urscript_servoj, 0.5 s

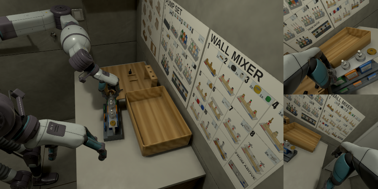R joints 61 60 -16 125 61 -99 38, 613 -353 1210, 1 0 -100, 100 0 1, 119, tips 21 -14 152, 30 130 154, 6 130 154. L joints 105 42 -95 116 48 -79 85, 693 80 1030, -1 0 -100, -100 -8 1, 13, tips 28 -35 153, 23 -80 155, 9 -56 79. Torso joints 513. Camera 764 -637 1711, 10 72 -69, 99 -11 2
servoj([1.0731, 1.0541, -0.2872, 2.1766, 1.0563, -1.7288, 0.6672]) # right
rq_move(0) # right
set_thumb([0.021, -0.014, 0.152]) # right
set_index([0.030, 0.130, 0.154]) # right
set_middle([0.006, 0.130, 0.154]) # right
servoj([1.8355, 0.7329, -1.6634, 2.0222, 0.8400, -1.3752, 1.4753]) # left
rq_move(227) # left
set_thumb([0.028, -0.035, 0.153]) # left
set_index([0.023, -0.080, 0.155]) # left
set_middle([0.009, -0.056, 0.079]) # left
set_torso([0.513])

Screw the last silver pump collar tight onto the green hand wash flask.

servoj([1.0740, 1.0534, -0.2888, 2.1770, 1.0552, -1.7301, 0.6676]) # right
set_middle([0.006, 0.130, 0.155]) # right
servoj([1.8308, 0.7308, -1.6586, 2.0212, 0.8374, -1.3882, 1.4890]) # left
rq_move(254) # left
set_thumb([0.021, -0.058, 0.146]) # left
set_index([0.027, -0.054, 0.146]) # left
